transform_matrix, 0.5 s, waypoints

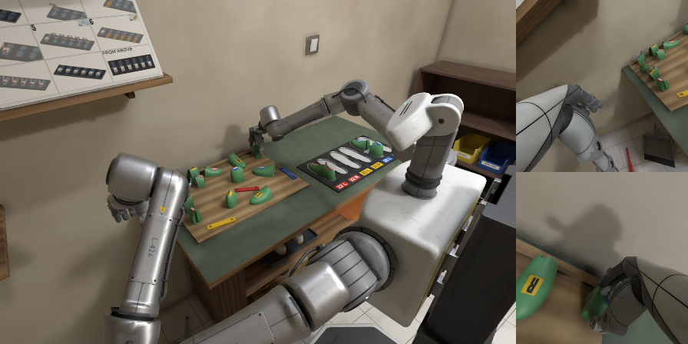R 830 -269 51, 0 0 -100, 95 -33 0, 41, tips 14 21 134, 26 78 135, 7 78 136, -11 43 72. L 521 430 249, 0 0 -100, -100 0 0, 104, tips 9 10 133, 25 -112 135, 7 -113 135, -11 -113 131. Base. Camera -76 597 761, 60 -58 -56, -70 -71 -3
right matrix: 0.327 0.945 -0.001 0.830 0.945 -0.327 0.000 -0.269 -0.001 -0.001 -1.000 0.051; gripper: 0.041; thumb: 0.014 0.021 0.134; index: 0.026 0.078 0.135; middle: 0.007 0.078 0.136; ring: -0.011 0.043 0.072
left matrix: 0.000 -1.000 -0.002 0.521 -1.000 0.000 -0.002 0.430 0.002 0.002 -1.000 0.249; gripper: 0.104; thumb: 0.009 0.010 0.133; index: 0.025 -0.112 0.135; middle: 0.007 -0.113 0.135; ring: -0.011 -0.113 0.131
base: 0.000 0.000 0.000

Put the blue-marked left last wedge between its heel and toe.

right matrix: 0.308 0.951 -0.003 0.828 0.951 -0.308 -0.002 -0.272 -0.003 -0.002 -1.000 0.070; gripper: 0.022; thumb: 0.016 0.048 0.127; index: 0.025 0.067 0.133; middle: 0.006 0.065 0.131; ring: -0.011 0.044 0.067
